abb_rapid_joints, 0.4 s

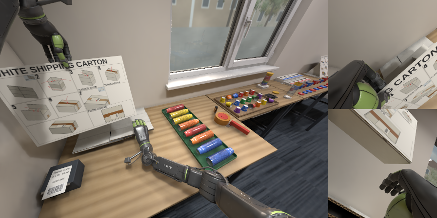R joints 37 0 -70 66 -84 -45 118, 593 132 104, 86 33 -40, 38 12 92, 71, tips 15 -4 124, 21 82 126, 4 82 125, -12 82 121, -28 85 109. L joints 116 28 -68 38 67 -110 23, 576 331 493, -27 -9 -96, -91 -29 28, 0, tips 15 -38 123, 20 -50 125, 4 -50 125, -13 -47 121, -27 -48 109. Torso joints 417. Base. Head -5 38. Camera 108 -5 619, 79 -7 -61, -8 -100 0
T_ROB_R: MoveAbsJ [36.9,0.2,-69.9,65.7,-83.6,-45.0,117.9], vmax, fine, tool0;
T_ROB_R: g_MoveTo 70.6;
T_ROB_R: Set_thumb [15.1,-3.8,123.7];
T_ROB_R: Set_index [20.6,81.7,125.6];
T_ROB_R: Set_middle [4.0,81.9,125.2];
T_ROB_R: Set_ring [-12.3,82.2,121.5];
T_ROB_R: Set_little [-27.7,84.9,109.3];
T_ROB_L: MoveAbsJ [116.3,27.7,-68.4,37.7,67.0,-110.3,22.6], vmax, fine, tool0;
T_ROB_L: g_MoveTo 0.0;
T_ROB_L: Set_thumb [15.1,-38.0,123.0];
T_ROB_L: Set_index [20.5,-50.0,124.8];
T_ROB_L: Set_middle [4.3,-50.0,124.7];
T_ROB_L: Set_ring [-13.4,-47.3,121.5];
T_ROB_L: Set_little [-27.3,-47.9,108.6];
Set_torso [416.7];
Set_base [0.0,0.0,0.0];
Set_head [-4.7,37.8];

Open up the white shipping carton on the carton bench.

T_ROB_R: MoveAbsJ [37.5,-0.4,-70.1,63.8,-85.0,-45.4,120.0], vmax, fine, tool0;
T_ROB_R: g_MoveTo 44.8;
T_ROB_R: Set_thumb [15.3,20.6,122.8];
T_ROB_R: Set_index [20.6,82.1,125.5];
T_ROB_R: Set_middle [4.0,82.0,125.8];
T_ROB_R: Set_ring [-12.3,82.0,121.4];
T_ROB_R: Set_little [-27.7,84.7,109.3];
T_ROB_L: MoveAbsJ [116.4,27.0,-68.6,36.0,66.8,-109.9,21.8], vmax, fine, tool0;
T_ROB_L: Set_thumb [18.1,-69.7,106.1];
T_ROB_L: Set_index [18.8,-25.2,110.1];
T_ROB_L: Set_middle [4.6,-46.5,122.5];
T_ROB_L: Set_ring [-12.0,-42.7,119.1];
T_ROB_L: Set_little [-27.9,-48.5,109.3];
Set_base [-0.3,-0.1,0.0];
Set_head [-4.8,37.8];
